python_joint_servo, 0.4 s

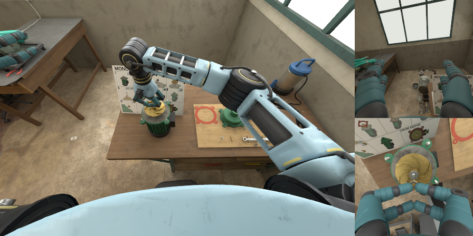R joints 82 -3 -78 72 -102 99 5, 459 87 268, 1 -1 -100, -38 -93 0, 3, tips 19 -9 108, 19 10 108, -19 7 108, -19 -7 108. L joints -7 48 47 137 -128 60 -83, 477 426 527, 100 4 -7, 3 -99 -14, 112, tips 19 66 131, 19 -66 131, -19 -66 131, -19 66 131. Torso joints 768. Base. Camera 122 -3 674, 53 -4 -84, -8 -100 0
right.servo_j([1.437, -0.056, -1.361, 1.248, -1.780, 1.735, 0.086])
right.gripper.move(0.003)
right.move_thumb(0.019, -0.009, 0.108)
right.move_index(0.019, 0.010, 0.108)
right.move_middle(-0.019, 0.007, 0.108)
right.move_ring(-0.019, -0.007, 0.108)
left.servo_j([-0.129, 0.830, 0.823, 2.394, -2.230, 1.042, -1.446])
left.gripper.move(0.112)
left.move_thumb(0.019, 0.066, 0.131)
left.move_index(0.019, -0.066, 0.131)
left.move_middle(-0.019, -0.066, 0.131)
left.move_ring(-0.019, 0.066, 0.131)
torso.move(0.768)
base.move(0.000, 0.000, 0.000)

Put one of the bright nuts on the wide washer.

right.servo_j([1.409, -0.055, -1.348, 1.201, -1.751, 1.720, 0.043])
right.gripper.move(0.000)
right.move_thumb(0.019, -0.008, 0.107)
right.move_index(0.019, 0.006, 0.106)
right.move_middle(-0.019, 0.005, 0.106)
right.move_ring(-0.019, -0.005, 0.107)
left.servo_j([-0.129, 0.830, 0.822, 2.393, -2.230, 1.042, -1.445])
